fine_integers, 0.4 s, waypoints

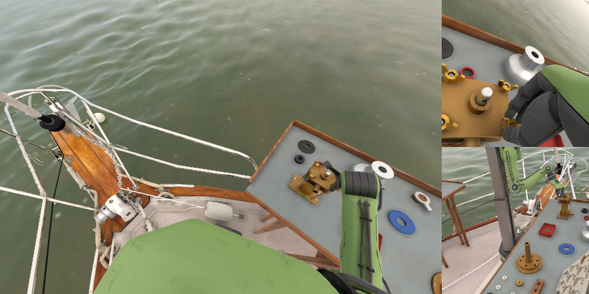R 449 -340 195, 0 0 -100, 69 -73 0, 8, tips 15 33 125, 24 56 125, 6 57 125, -10 43 56. Base. Camera 116 24 772, 52 19 -83, 34 -94 0
44936,-34001,19509,-29174,-11638,47,819,1548,3345,12462,2377,5645,12528,608,5684,12507,-985,4274,5568,0,0,0

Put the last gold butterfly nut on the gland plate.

44933,-33939,18815,-29121,-11765,46,0,1431,4208,12207,2299,5229,12343,577,5000,12176,-982,4237,5599,-7,0,-2
